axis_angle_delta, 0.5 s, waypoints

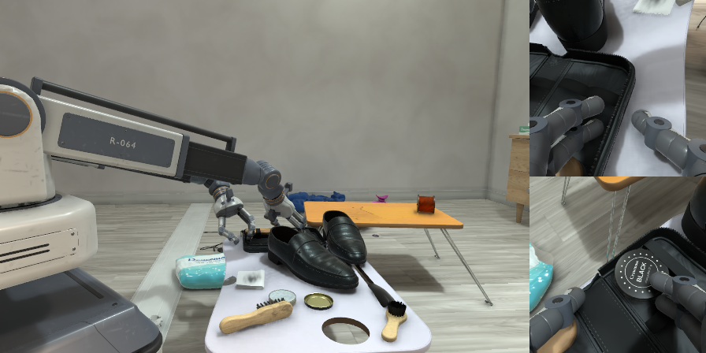R 751 -182 297, 64 17 -75, 17 -98 -8, 61, tips 0 -38 145, 12 37 147, -12 42 147. L 622 -110 283, -21 -74 -64, -88 43 -21, 24, tips 0 21 146, 12 -20 146, -12 -20 147. Camera -79 -807 608, 75 65 -14, 66 -76 0

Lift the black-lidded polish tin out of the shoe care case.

right position: -0.6 0.9 0.1; rotation: 1.00 0.02 0.08 1.1; gripper: 5.6; thumb: 0.0 0.0 0.0; index: 0.0 0.0 0.0; middle: 0.0 -1.1 -0.1
left position: -0.1 0.0 -0.6; rotation: 0.61 0.79 0.05 0.8; gripper: 2.5; thumb: 0.0 0.0 0.0; index: 0.0 0.0 0.1; middle: 0.0 0.0 0.1
